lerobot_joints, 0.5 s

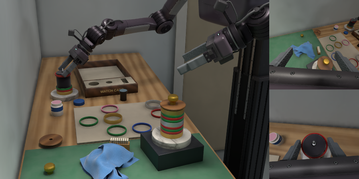R joints 12 35 -12 87 -24 -40 -132, 644 -334 118, 73 -3 -68, -3 -100 0, 69. L joints -20 47 44 122 -74 2 -123, 458 332 323, 67 -51 -54, -61 -79 -1, 110. Torso joints 821. Base. Camera 922 1054 587, -37 -85 -37, -91 40 0
{"right_j1.pos": 11.5, "right_j2.pos": 34.6, "right_j3.pos": -12.0, "right_j4.pos": 87.2, "right_j5.pos": -23.8, "right_j6.pos": -40.4, "right_j7.pos": -131.7, "right_grip.pos": 63, "left_j1.pos": -19.6, "left_j2.pos": 46.9, "left_j3.pos": 43.5, "left_j4.pos": 122.3, "left_j5.pos": -74.0, "left_j6.pos": 2.2, "left_j7.pos": -122.6, "left_grip.pos": 100, "t1.pos": 821.3, "forward.pos": 0.0, "left.pos": 0.0, "turn_left.pos": 0.0}

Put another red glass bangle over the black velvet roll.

{"right_j1.pos": 11.5, "right_j2.pos": 32.8, "right_j3.pos": -16.0, "right_j4.pos": 80.2, "right_j5.pos": -17.0, "right_j6.pos": -34.8, "right_j7.pos": -136.0, "right_grip.pos": 57, "left_j1.pos": -19.7, "left_j2.pos": 46.8, "left_j3.pos": 43.5, "left_j4.pos": 122.3, "left_j5.pos": -74.0, "left_j6.pos": 2.2, "left_j7.pos": -122.7, "left_grip.pos": 100, "t1.pos": 821.3, "forward.pos": 0.0, "left.pos": 0.0, "turn_left.pos": 0.0}
